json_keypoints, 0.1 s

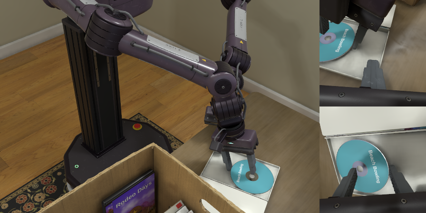R 667 -83 25, 30 9 -95, -91 -27 -31, 58. L 576 -64 17, 41 -70 -58, -86 -51 -1, 0. Camera 1003 -740 828, -54 55 -64, 71 70 0
{"right": {"points": [630.6, -94.1, 139.2, 702.1, -72.8, 37.5, 631.3, -93.7, 13.1]}, "left": {"points": [526.5, 19.5, 86.8, 567.4, -69.4, 16.7, 584.7, -59.3, 16.8]}}

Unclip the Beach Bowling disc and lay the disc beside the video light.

{"right": {"points": [632.3, -94.0, 138.0, 704.6, -72.4, 37.1, 634.8, -93.0, 12.0]}, "left": {"points": [524.5, 19.6, 79.5, 563.8, -68.5, 7.4, 581.1, -58.5, 7.3]}}
